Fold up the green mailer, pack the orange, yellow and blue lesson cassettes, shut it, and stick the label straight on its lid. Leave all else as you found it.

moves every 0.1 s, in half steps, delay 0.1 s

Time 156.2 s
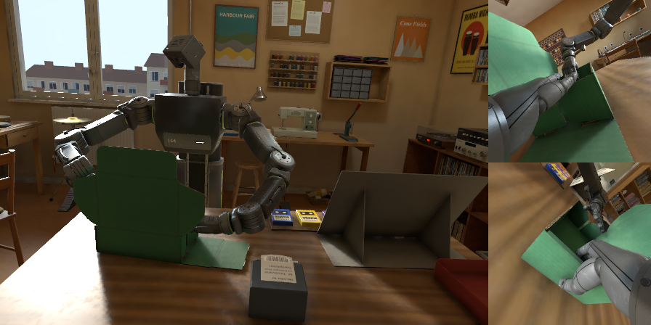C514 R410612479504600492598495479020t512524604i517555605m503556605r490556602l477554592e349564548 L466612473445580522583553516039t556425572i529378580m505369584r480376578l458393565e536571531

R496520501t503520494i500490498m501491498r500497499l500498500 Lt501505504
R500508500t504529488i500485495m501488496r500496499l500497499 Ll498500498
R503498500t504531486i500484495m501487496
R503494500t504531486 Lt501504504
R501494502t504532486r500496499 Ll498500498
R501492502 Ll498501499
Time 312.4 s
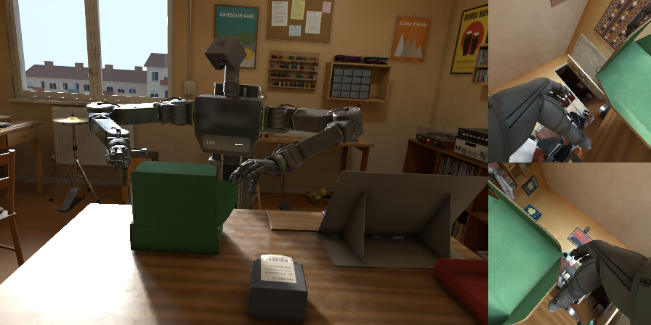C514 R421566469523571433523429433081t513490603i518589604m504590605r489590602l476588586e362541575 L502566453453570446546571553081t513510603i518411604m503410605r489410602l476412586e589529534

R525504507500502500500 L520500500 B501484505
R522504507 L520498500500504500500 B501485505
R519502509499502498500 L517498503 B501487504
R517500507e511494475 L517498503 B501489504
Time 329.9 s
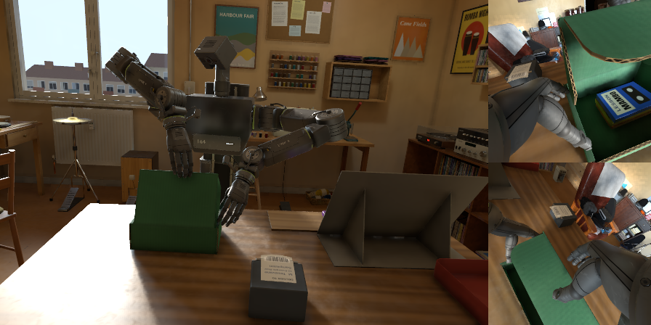C514 R460562482500598521538519410058t513504605i517575605m504575605r489575602l477576591e397493545 L488597485450587498495500600081t513511603i517411604m503410605r489410602l476412586e575530530

hold
R498502504
hold
Lt498499500
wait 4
R500518503503498500500 L500498503
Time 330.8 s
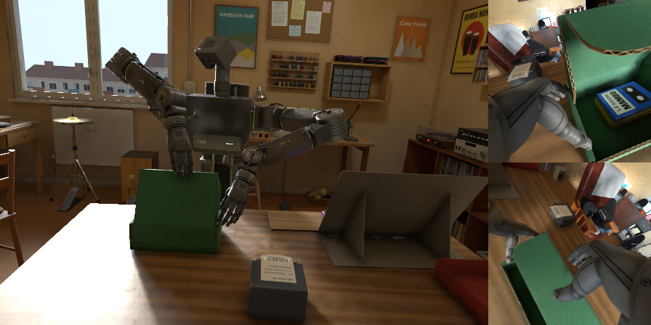C514 R460562482500598521538519410058t513504605i517575605m504575605r489575602l477576591e397493545 L488597485450587498495499600081t513511603i517411604m503410605r489410602l476412586e575530530

R500536503504498499500 L501494504
R500548503 L503494505t498498500
R499548506496500498500e504534478 L503498505t500500501
R497546507489500498500e498534480 L502506503
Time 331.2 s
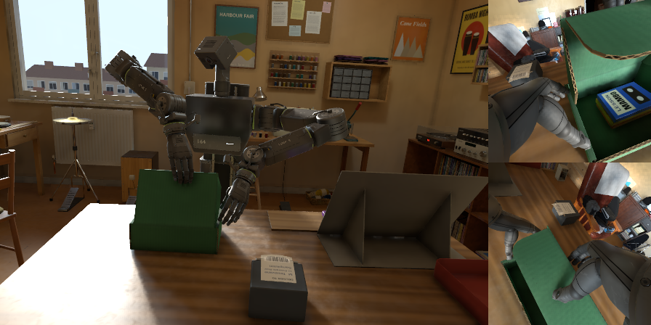C514 R461567482500597523539521410058t513504605i517575605m504575605r489575602l477576591e397495544 L489596485451587498495500600081t511509603i517411604m503410605r489410602l476412586e575530530

R497544507483500500500e494534482 L500510503t501501500
R497538510478500501500t499501500e495524486 L498510504
R497532517476502500500e493518493
R497526524474500501500e489516495
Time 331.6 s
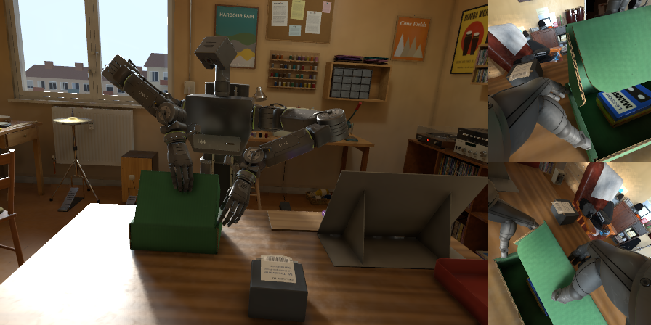C514 R461574482500599514539512409060t513503605i517575605m504575605r489575602l477576591e395499542 L489597485450587498495500600081t513510603i517411604m503410605r489410602l476412586e576531531

R498524528473500500500e485522496
R498524528473500500500t499502500e487524492
R498528528470500499500e490528490
R498530528470500499500t499503500e492530489 Lt500501500
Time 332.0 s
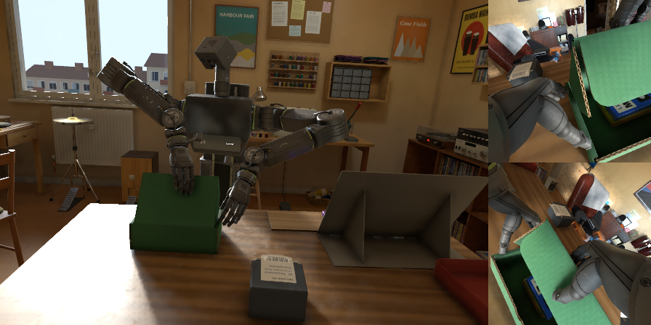C514 R461578486500600496539496408060t513503604i517576605m504575605r489575602l477576591e390502543 L489597485450587498495500600081t513510603i518411604m503410605r489410602l476412586e576531531

R498532528468500500500i500499500
R496538530464500501500i501498500
R498544531458500500500 Lt499501499
R498550531454500501500
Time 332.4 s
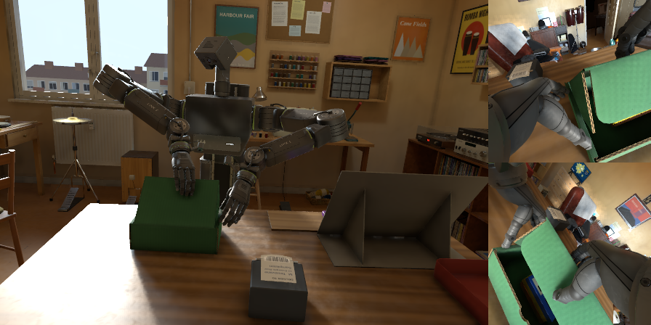C514 R461583490499597476539478411059t513504604i518576605m504575605r489575602l477576591e386510542 L489598485450587498495500600081t513510603i517411604m503410605r489410602l476412586e576531531

R498552528453500499500
R499552526456500500500e512582469
R499546523462500498500i500497501e517572473 Lt499499500
R499534516473500500500 L498502501
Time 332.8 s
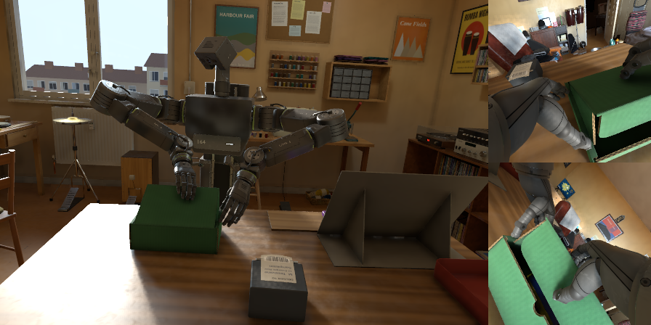C514 R461590493499589454539458418059t512504604i518575605m504575605r489575602l477576591e385520539 L489598485450587498495500600081t513511603i517411604m503410605r489410602l476412586e576531531

Lt499498500
Lt500497500
Lt500496501
Ri501496500 Lt500496501
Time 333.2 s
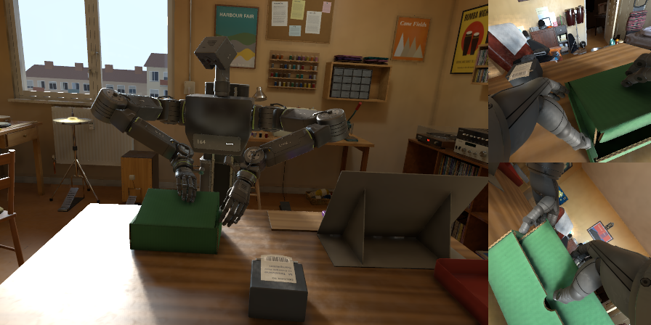C514 R461592494500584446539451422059t512504604i517576606m504575605r489575602l477576591e386526537 L489598485450587498495499600081t513509603i517411604m503410605r489410602l476412586e576531531

Rt501502500
hold
Ri501496500
hold
Rt501503500i501495500
hold
hold
Ri500495500
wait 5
Rt500503501
hold
hold
Rt500504500
hold
Rt500502500r500498500l500499500
R495504506508498501500t500501500i500498500r500499500
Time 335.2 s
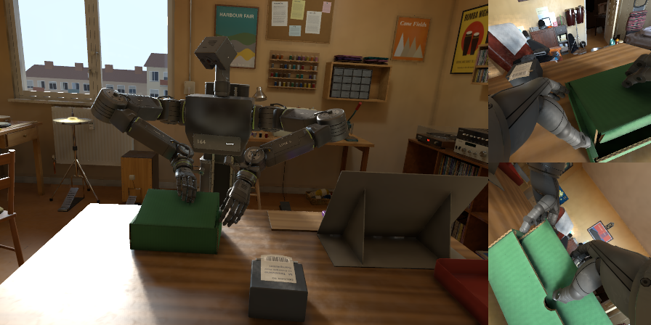C514 R461592494499585447539451422059t513504605i518575605m504575605r489575602l477576591e387526537 L489597485450587498495499600081t513509603i517411604m503410605r489410602l476412586e576531531

R489506515523498501500i500499500
R488510521534498500500t500499500i500501500m500501500r500502500
R488514521543500499500t499500500i500497500m500499500r500501500l500501500e499462508
R493516517546500499500t499499500i500497500m500501500r500502500l500502500e508456504
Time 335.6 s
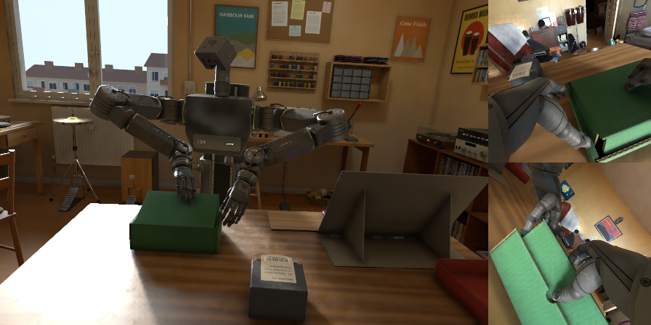C514 R460594497499592461540464416062t513503605i517579605m504576605r489575602l477576591e384523539 L489597485450587498495499600081t513508603i517411604m503410605r489410602l476412586e576531531

R495516513549500500500
R497514510546500499500t500495500i500504501m500506500r500506500l500506498
R496512505543500499500i500505501m500506500e513480498 Lt500498500
R497512502536500499500t500496500i500505501m500505500r500505500e514488495
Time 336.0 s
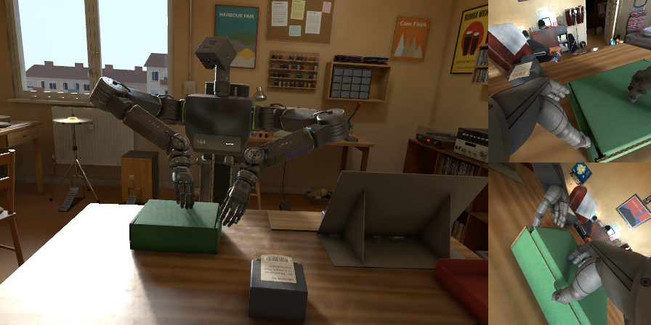C514 R459596499500599486539487409069t513499605i517581605m503581605r489580603l477580590e385517540 L489597485450587498495499600081t513508603i517411604m503410605r489410602l476412586e576531531

R498512501527500500500m500503500e514496492
R498510501517500500500t500499500i501500500e516496491
R498508501510500500500i500498500
R498482501
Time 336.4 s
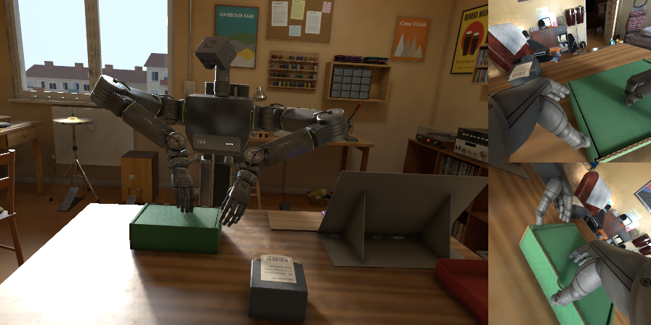C514 R459597499500600499539499408073t512497605i518583606m503583605r489582603l477581589e385516540 L489597485450587498495499600081t513508603i517411604m503410605r489410602l476412586e576531531

R497446502m501500501
R497434502 Lt501498500
R498452504m500498501
Rm500498500
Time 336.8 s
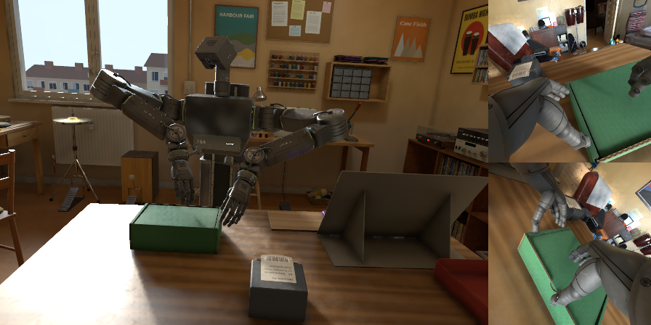C514 R459590499500600500539500408073t512497605i517582606m504583605r489582603l477581589e385511542 L489598485450587498495499600081t513507603i517411604m503410605r489410602l476412586e576531531

Lt500499501
hold
hold
hold
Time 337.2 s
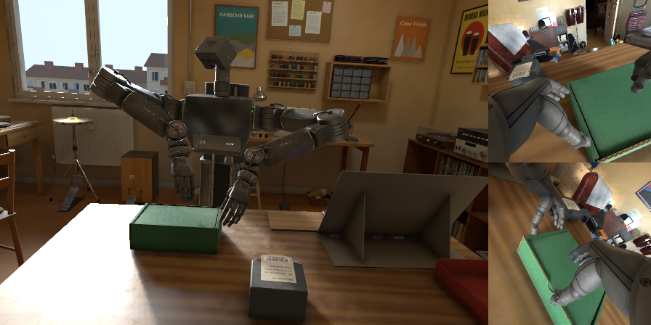C514 R459588499500600500539500408072t512497605i517582606m504582605r489582603l477581589e384509543 L489597485450587498495499600081t513507603i517411604m503410605r489410602l476412586e576531531

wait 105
R474478511e493478515 L504480502
R447454518500498500500t500499500i500501500m500501500l500502499e466468542 L511454502
R416434520496494498500e425480571 L519424496t500501500
R398434516494488495500t500498500i500502500m500502500r500502500l500503499e402510587 L523408488t500503500
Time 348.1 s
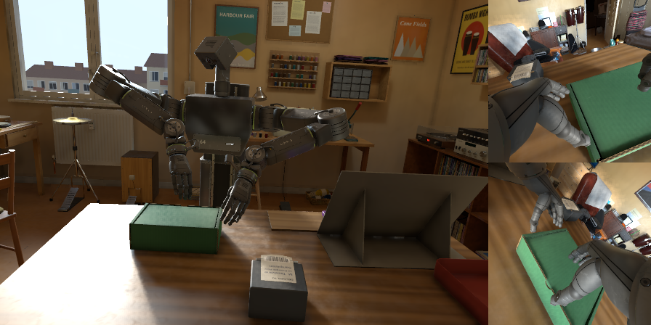C514 R456585500500600500540500408072t512497605i517582606m504582605r489582603l477581589e382507546 L490595484450587498495499600081t513507603i517411604m503410605r489410602l476412586e577529532

R396454498490476490500e397548586 L527400479t500504500
R401480478485468486500t500497500i500502500m500503500r500503500l499503499e413564574 L529398472
R411504461483462483500t500498500e435572556 L530400469t500501500
R420516454480460482500t500498500i500502500m500503500r500503500l500502499e456564539 L528406470
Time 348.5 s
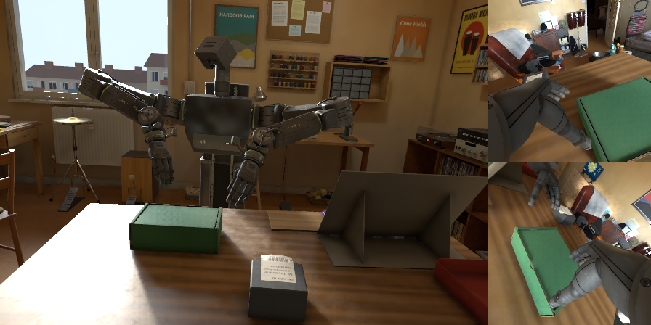C514 R440576500505600495550493413077t512494605i518584606m504584605r489584603l477584588e364512562 L495579482451587498495500600081t513511603i517411604m503410605r489410602l476412586e581519537

R424522451480458482500t500499500e472562523 L519434482
R425522450477460482500t500498499i500502499m500503500r500503499l500503499
R426522447477460482500
R426522447477460482500t500497500i500504499m500503500r500503500l500502499 L498500501
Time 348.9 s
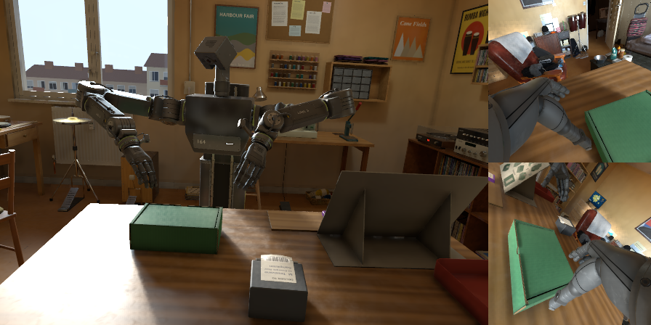C514 R428579492518598488567479429081t512492604i518585606m504587605r489587602l477586587e356524570 L499566477450587498495500600081t513511603i517411604m503410605r489410602l476412586e583513541

R427522449477460482500r500502500
R432522453479462481500
R452516468484472484500
hold
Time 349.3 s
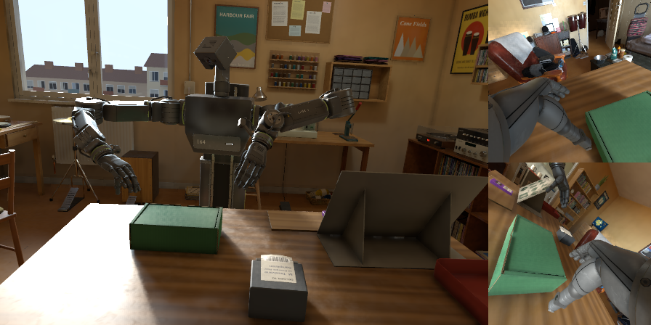C514 R416582483531593482578464449081t512490603i517587605m504590606r489590602l477587586e355538570 L499566477450587498495500600081t513511603i517411604m503410605r489410602l476412586e583513541

hold
hold
R498500504
hold
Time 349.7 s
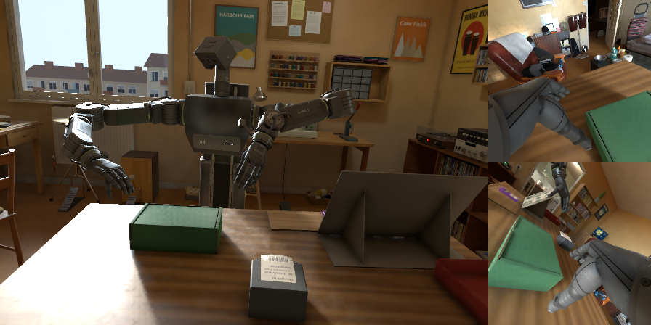C514 R413583481536591480580459456081t512489603i518588605m504590605r489590602l477588586e356542569 L499566477450587498495500600081t513511603i517411604m503410605r489410602l476412586e583513541

hold
hold
L497502502
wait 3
Rt503502501i500503499
Rt525516502i501510496m500506499r500502500
Rt546542493i503523487m500519495r499510496l498503498
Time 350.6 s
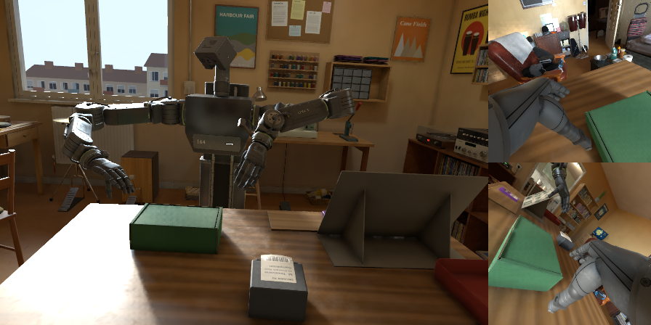C514 R413583481536591480580459456081t513490603i518588605m504590605r489590602l477588586e356541569 L499566477450587498495500600081t513511603i517411604m503410605r489410602l476412586e582513541

Rt547565477i504527481m500531487r498519491l495508494
Rt520576462m500528486r497523486l492513489
Rt493561465m500520486r497520485l491515486
Rt482536479i501505495m500509491l494510490
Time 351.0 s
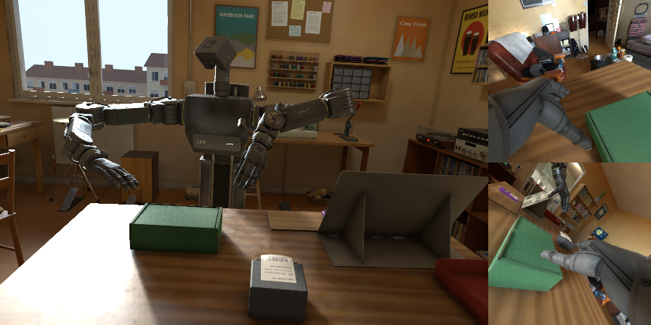C514 R413583481536591480580459456054t567550585i521614589m503619595r488608594l473593582e356541569 L499566477450587498495500600081t513511603i517411604m503410605r489410602l476412586e582513541

Rt484515492i501502498m500505495r499507493
Ri501501498l499502497
Rt496502499 L500502503
Rm500500499 L501502502499502496500
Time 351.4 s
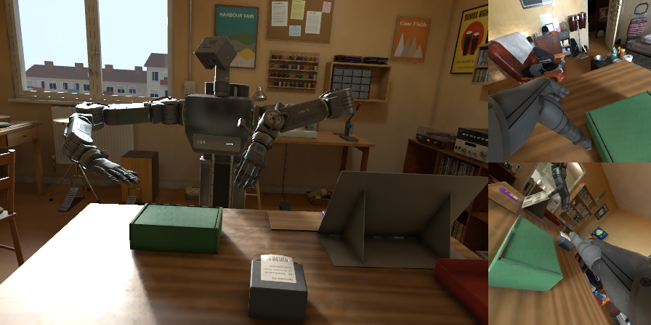C514 R413583481536591480580459456024t547586563i522617586m503629586r486621582l467603572e356541569 L499566477450587498495500600081t513511603i517411604m503410605r489410602l476412586e582513541

Ri500503497m500501498 L503504498497506492500
Ri500505494 L505506494494510485500
Rm500501498l499501498 L509510489492516479500
L516512484491520470500e489500488
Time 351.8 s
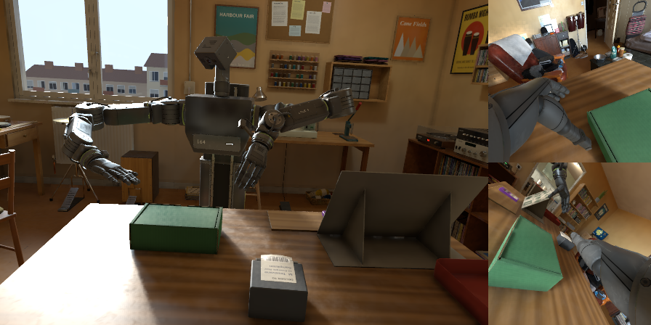C514 R413583481536591480580459456024t547587563i522618585m503628587r486621582l467602573e356541569 L500567476455589498499502600081t513511603i517411604m503410605r489410602l476412586e582513541

L520512480490526463500e488502487
Rl500502498 L525514477489530457500e487502485
L530514474488538449500e483502483
L535516470489542444500e482502481
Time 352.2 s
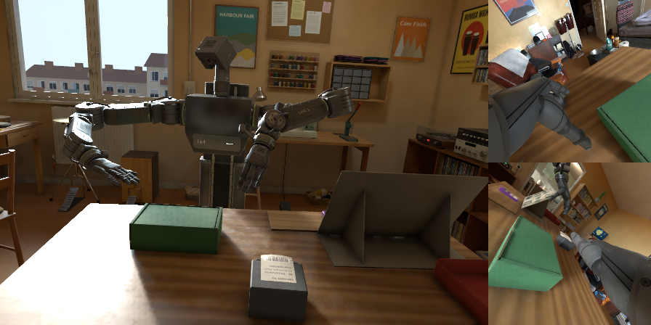C514 R413583481536591480580459456023t547587563i522618584m503627588r486621582l467602573e356541569 L505569472475597498515506599081t513511603i517411604m503410605r489410602l476412586e580512539

Rl500501498 L540514469490550438500e479502481
Rl500501498 L543512467491554435500e478502479
L544510466493562431500e475502479
Rl500501499 L546508465494566430500e473504475
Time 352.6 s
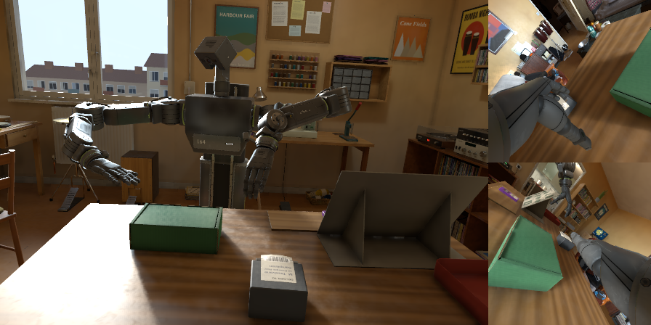C514 R413583481536591480580459456023t547587563i522618584m503627588r486621582l467603573e356541569 L513571466509599495544501590081t513511603i517411604m503410605r489410602l476412586e576512536

L546504465498572428500
Rl499501498 L546500465500576428500
Rl499501498 L543498464504582430500
L540496464508586433500
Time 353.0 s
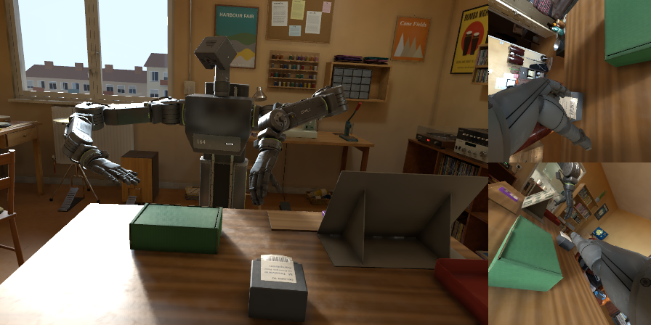C514 R413583481536591480580459456023t547587563i522618584m503627588r486621582l467603572e356541569 L522572459543589482573477565081t513511603i517411604m503410605r489410602l476412586e572511533

Rl500501499 L536492464511588436500
L529490465513592439500
Rl500501498 L523488467515592442500
Ri501500500l500501498 L516488467516594447500e461510473
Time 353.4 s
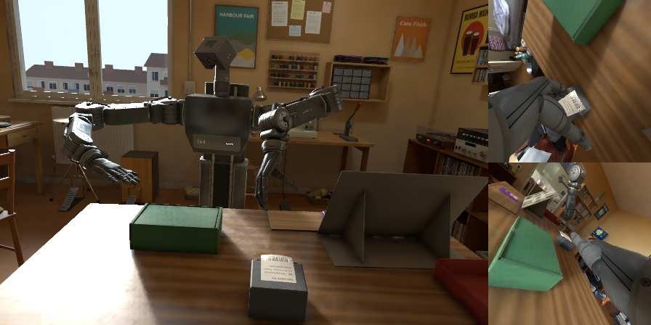C514 R413583481536591480580459456023t547587563i522618584m503627588r486621582l466603572e356541569 L528570453558573464582449528081t513511603i517411604m503410605r489410602l476412586e568512530

L511490467515594452500e464508477
Rl500501498 L505490469517594458500e462508478
Ri500500499 L500492473518590463500e463510480
L495492476517586468500e465514478
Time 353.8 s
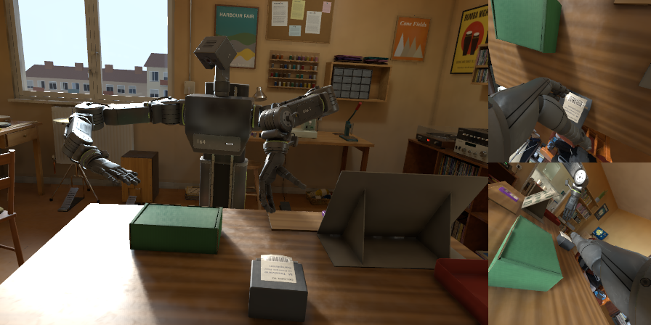C514 R413583481536591480580459456023t547587563i523618585m503627588r486621582l467602573e356541569 L531568445548562438562426475081t513511603i517411604m503410605r489410602l476412586e562512526

L490492480515582472500e467512482
Ri500504495 L488494484514578478500e470512482
L486494488512572482500e471512484
L486496490511566485500e474514484
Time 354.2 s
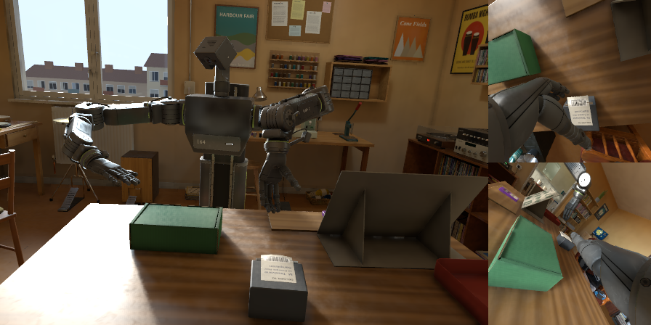C514 R413583481536591480580459456022t547587563i522617586m503627588r486621582l467602573e356541569 L529567441525562426531422445081t513511603i517411604m503410605r489410602l476412586e557512524

L484498492509558489500e474516484
L487498495509550491500e476514487
L486498498505540494500e479512488
L490498500504530495500e483512490
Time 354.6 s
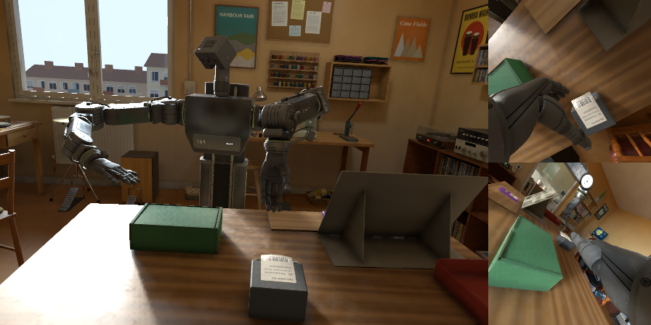C514 R413583480536591480580459456023t547587563i522618585m503627588r486621582l467602573e356541569 L526566439504566425506425434081t513511603i517411604m503410605r489410602l476412586e555513523

L491498501502520496500e484510492
L495500503502512499500
hold
hold
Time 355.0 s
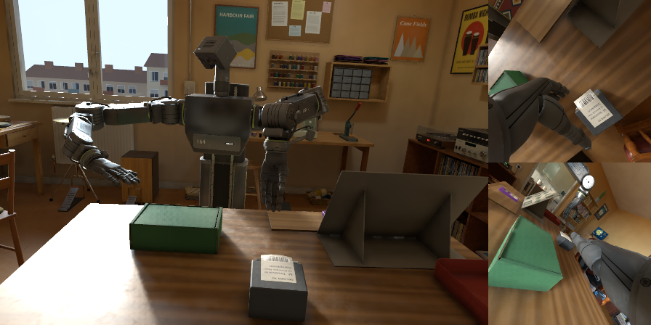C514 R413583481536591480580459456023t547587563i522618585m503627588r486621582l467602573e356541569 L525566438496567426496426433081t513511603i517411604m503410605r489410602l476412586e554513523

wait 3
Rl500501499
L499500506
hold
Rl499501498
hold
hold
